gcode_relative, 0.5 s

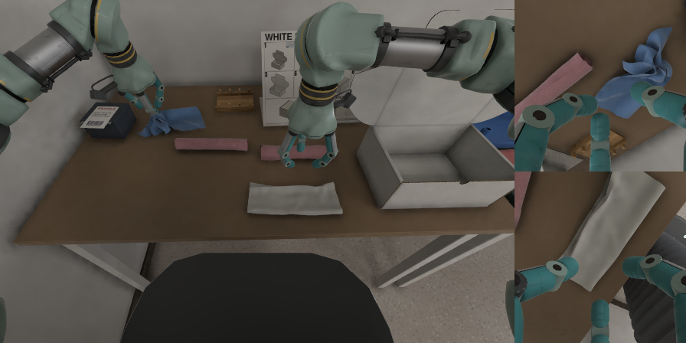R 449 -100 169, 0 0 -100, -100 0 0, 46, tips 0 -31 147, 27 15 146, -27 15 146. L 633 286 174, 26 0 -97, 16 99 5, 26, tips 0 39 147, 10 -6 147, -10 -6 147. Base. Head 0 50. Camera 104 1 534, 64 0 -77, 0 -100 0

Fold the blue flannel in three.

T1 G91 G1 X0.0 Y0.0 Z0.0 A0.0 B0.0 C0.0 S45.8
T2 G91 G1 X35.2 Y10.1 Z-47.4 A-2.8 B-1.5 C7.6 S25.5
